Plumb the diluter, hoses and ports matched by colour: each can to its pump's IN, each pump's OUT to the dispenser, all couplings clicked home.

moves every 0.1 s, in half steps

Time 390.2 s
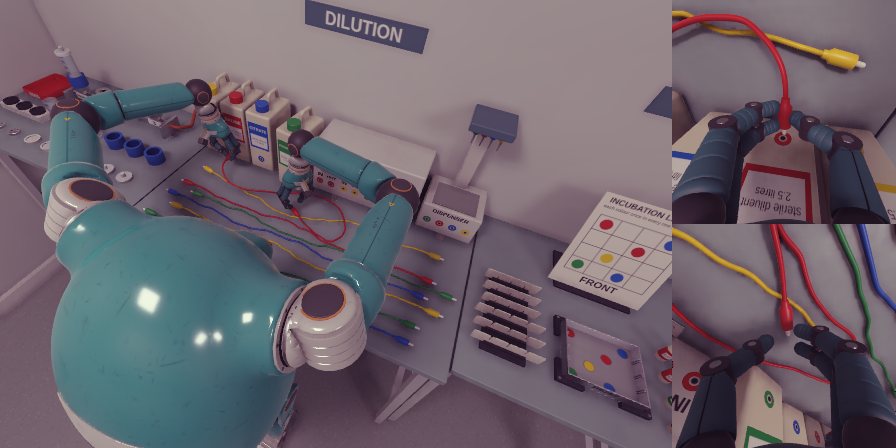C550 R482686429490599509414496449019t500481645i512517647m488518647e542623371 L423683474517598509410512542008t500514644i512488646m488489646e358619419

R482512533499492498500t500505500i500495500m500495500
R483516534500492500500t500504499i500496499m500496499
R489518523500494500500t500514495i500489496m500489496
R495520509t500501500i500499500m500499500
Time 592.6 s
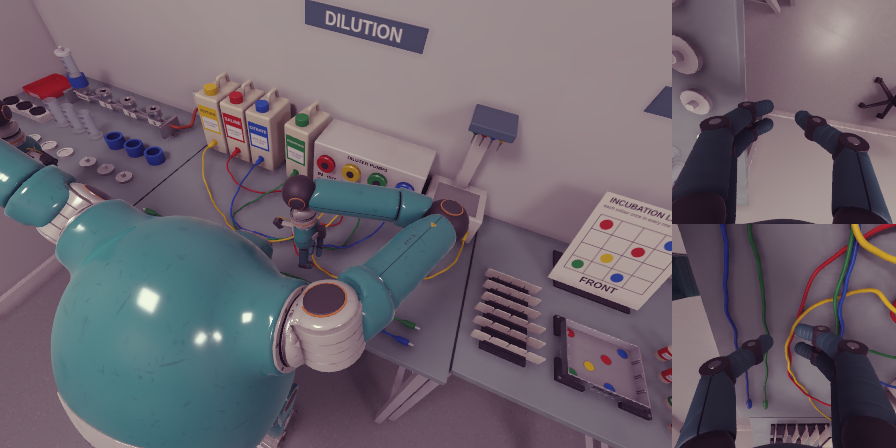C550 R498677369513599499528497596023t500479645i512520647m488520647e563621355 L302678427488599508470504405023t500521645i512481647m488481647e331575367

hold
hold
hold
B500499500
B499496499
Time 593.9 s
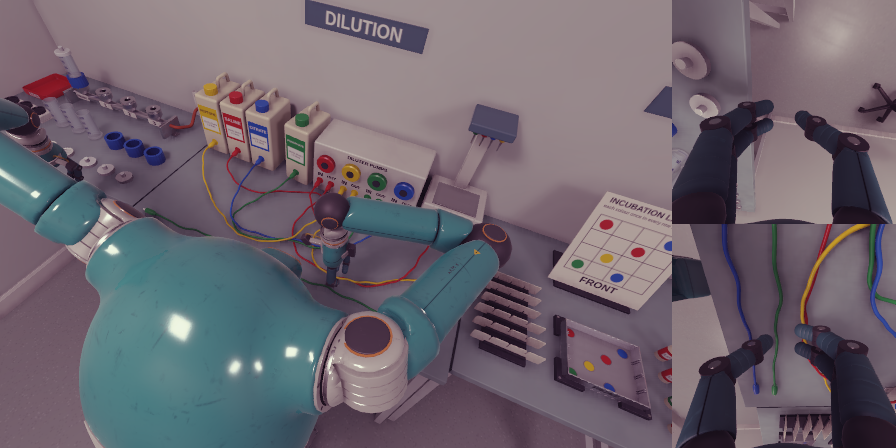C550 R516677356513599499532497595023t500479645i512520647m488520647e580621340 L323678421489599508466504406023t500521645i512481647m488481647e348575360

B494464490
B494463489
B493463489
B493463489
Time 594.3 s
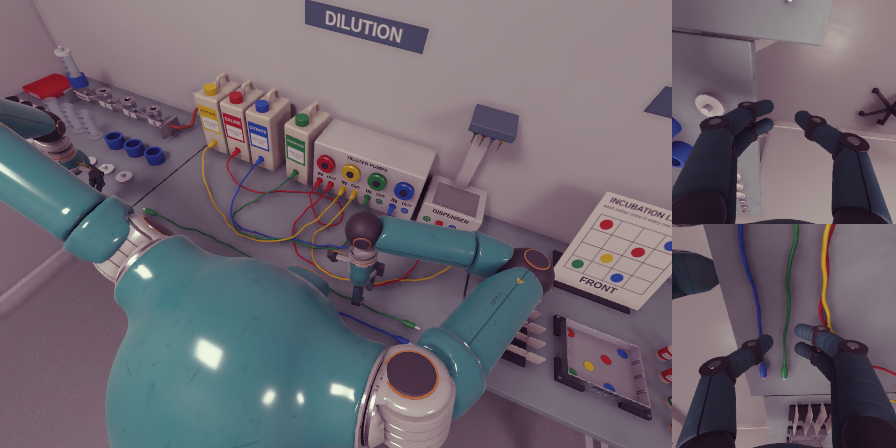C550 R531677344513599498535497594023t500479645i512520647m488520647e594621326 L340678415489599509463504407023t500521645i512481647m488481647e363575354

B493463490
B494465490
B494467490
B495470491
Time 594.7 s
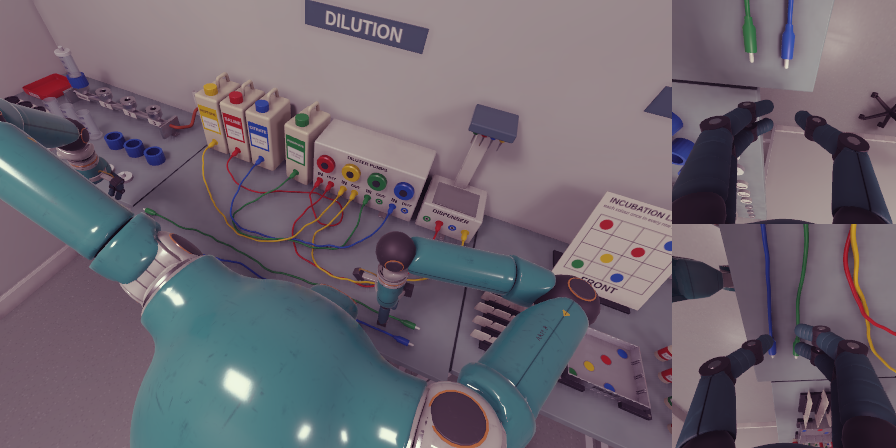C550 R545677333513599498538497592023t500479645i512520647m488520647e607621313 L356678409489599509460504408023t500521645i512481647m488481647e377575348

B495473492
B496477493
B497480495
B498484496
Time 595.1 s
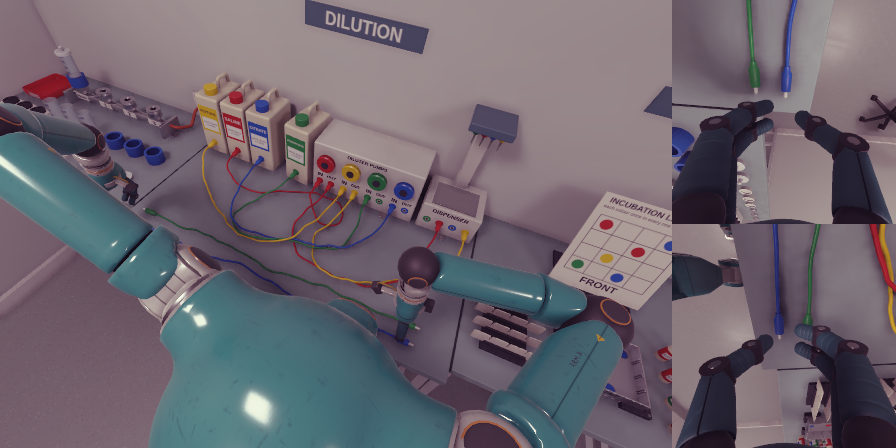C550 R553677325513599498540497592023t500479645i512520647m488520647e615621303 L366678405489599509458504409023t500521645i512481647m488481647e386575343

B498489497
B499494498
hold
hold
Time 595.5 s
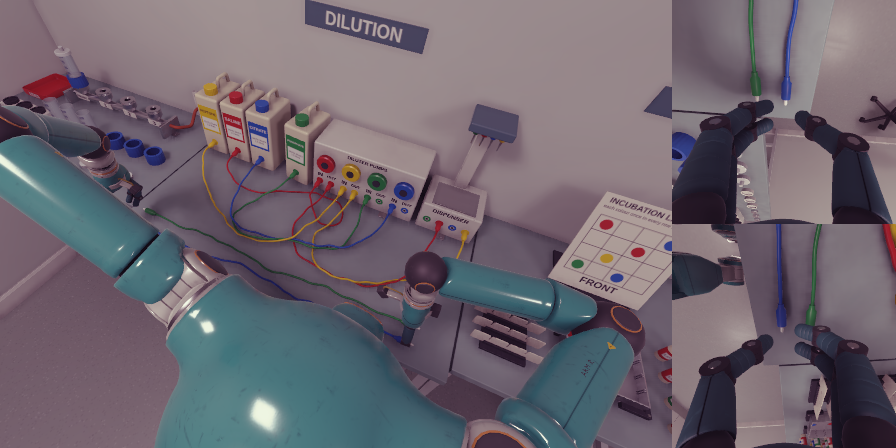C550 R555677323513599498540497592023t500479645i512520647m488520647e618621300 L368678405489599509458504409023t500521645i512481647m488481647e389575342

hold
hold
hold
R497510499500502500500 L507508496500498500500
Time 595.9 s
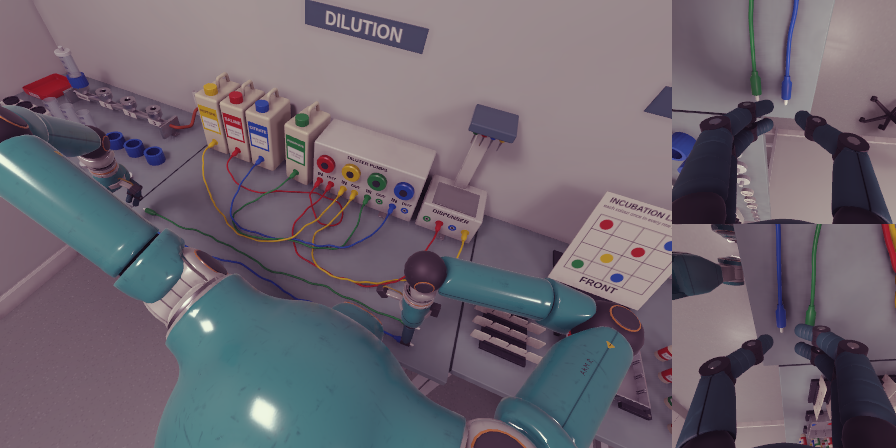C550 R555677323513599498540497591023t500479645i512520647m488520647e618621300 L368678405489599509458504409023t500521645i512481647m488481647e389575342

R494522499502504499500 L511518495
R496530498 L508528497499498498500
R499532498 L502532499
R500534500 L500536500
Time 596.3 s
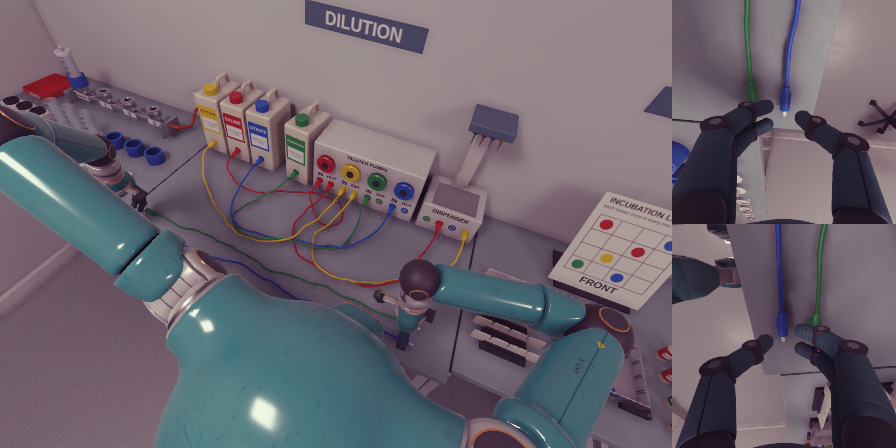C550 R554684323514599498542496591023t500479645i512520647m488520647e617625301 L370684404490599509459504409023t500521645i512481647m488481647e389577344

R500532500 L500534500
R500530500 L500532500
R500524500 L500526500
R500520500 L500520500
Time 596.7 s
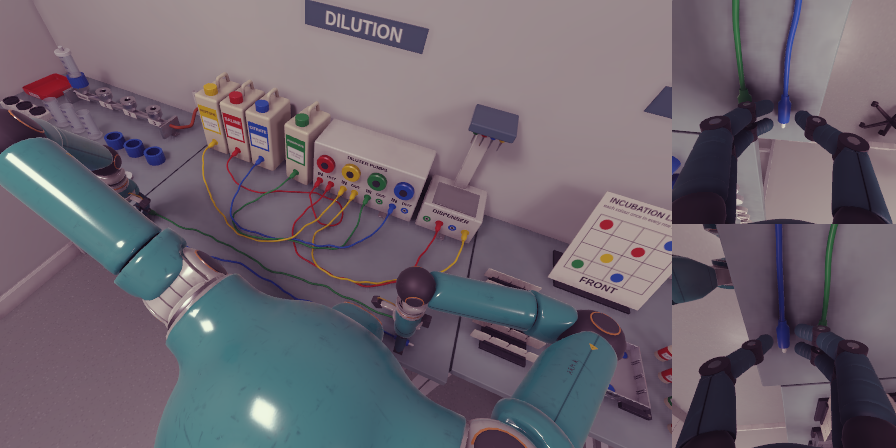C550 R554690323514599498542496591023t500479645i512520647m488520647e617629300 L370691404490599508459504409023t500521645i512481647m488481647e388580347

R500514500 L500514500
R500508500 L500508500
hold
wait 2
R500500500 L500502500
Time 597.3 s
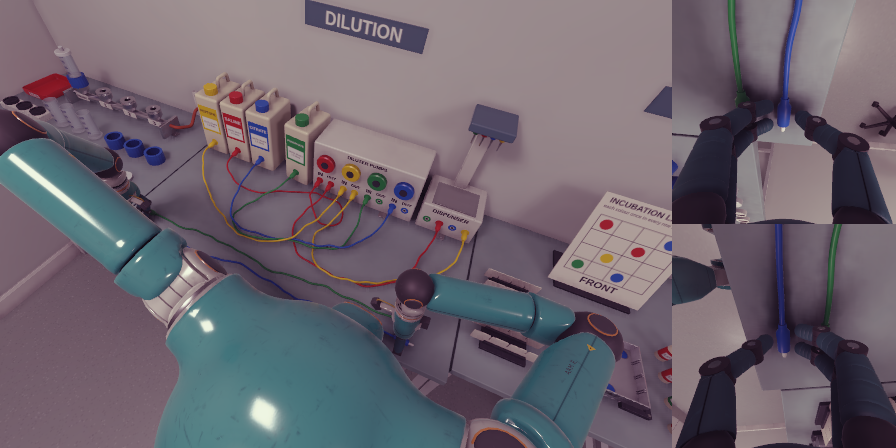C550 R554691323514599498542496591023t500479645i512520647m488520647e617631300 L370692404490599509459504409023t500521645i512481647m488481647e388581348

R500504500 L500504500
R500506500 L500506500
L500506500
R500502500 L500504500
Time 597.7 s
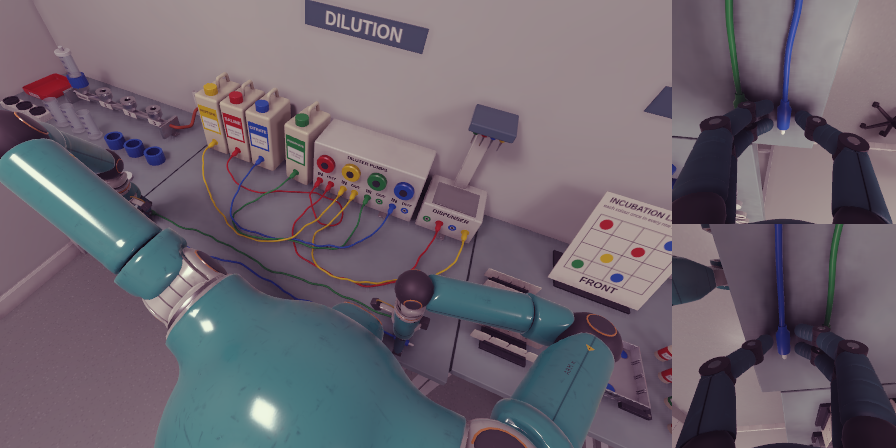C550 R554692323514599498542496591023t500479645i512520647m488520647e617631300 L370693404490599509459504409023t500521645i512481647m488481647e388582348

R500504500 L500502500
L500502500
L500504500
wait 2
R501504497t500505500i500495500m500495500 L502504499t500496501i500505500m500505500
R504506495
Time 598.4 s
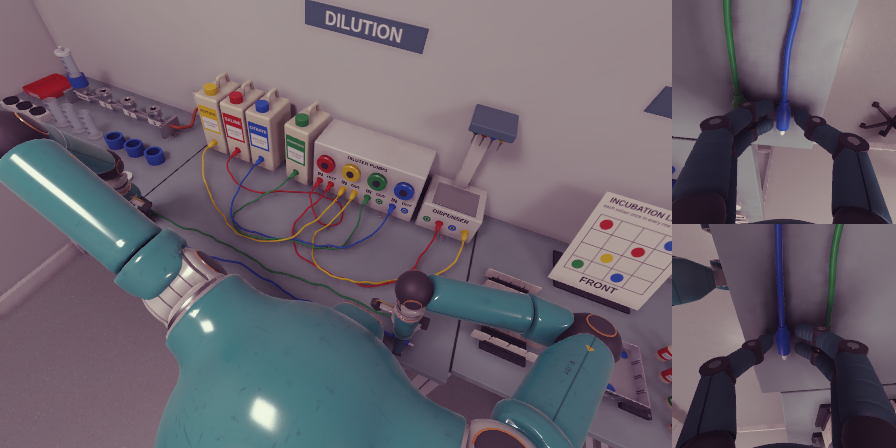C550 R554692323514599498542496591022t500480645i512519647m488519647e617631300 L370694404490599508459504409021t500520645i512481647m488481647e388582348

Rt500505500i500495500m500495500 Lt500496500i500505500m500505500
Rt500505500i500495500m500494500 L502506503t500495500i500506500m500505500
Rt500505500i500495500m500494500 Lt500494500i500506500m500505500
Rt500499500i500495500m500499500 Lt500499500i500501500m500505500
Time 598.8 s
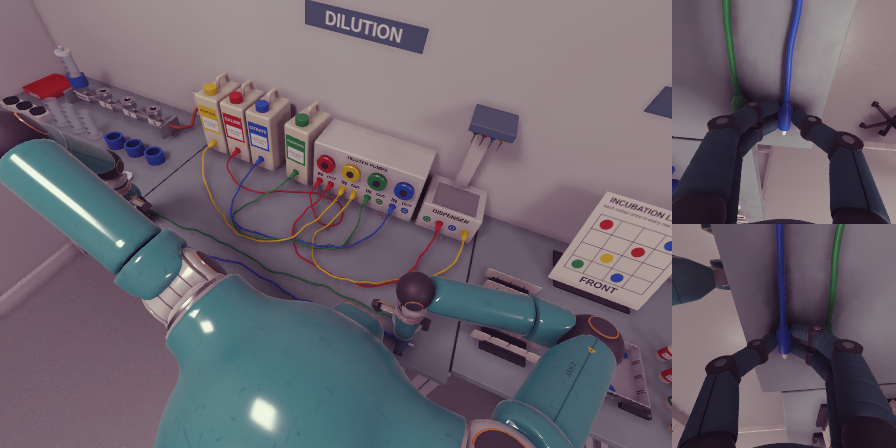C550 R555692323513599499542496591013t500485646i512515647m488514647e617631299 L370694404490599508459503409012t500516646i512487647m488487647e388582348

Rt500512495i500491497m500490496 L501506502t500494497i500505498m500505498
Rt500523488i500482492m500481491 Lt500481491i500515493m500514494
Rt500532480i500476487m500475486 Lt500470483i500523488m500522488
Rt500531481 Lt500468481i500525487m500524487
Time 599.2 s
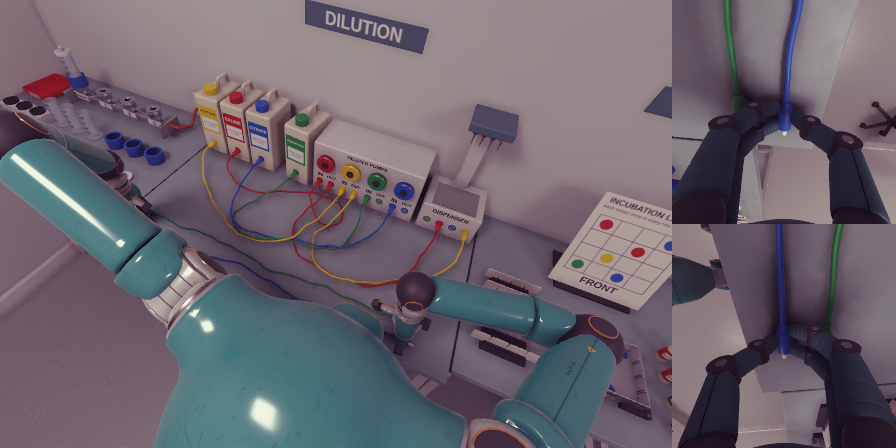C550 R555692323514599499542495591009t500487645i512513646m488512646e617631299 L370694404490599508459504409009t500514645i512488646m488489646e388582348

R500500500i500476488m500475487 L502500499i500525487
R500494500 L503494501t500470482
R500478504 L505478504t500472484i500524488m500521489
R501464509 L507462507t500477489i500519491m500517492
